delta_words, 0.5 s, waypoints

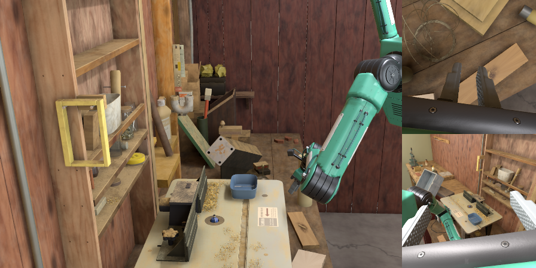R 629 58 1904, -64 9 -76, -76 -22 62, 110. L 346 835 1677, -37 87 32, 67 1 74, 22. Camera 1069, -1 32 95, 100 5 0

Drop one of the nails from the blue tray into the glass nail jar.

R left 1 tipaway 0 L left 66 up 155 near 62 ccw 12
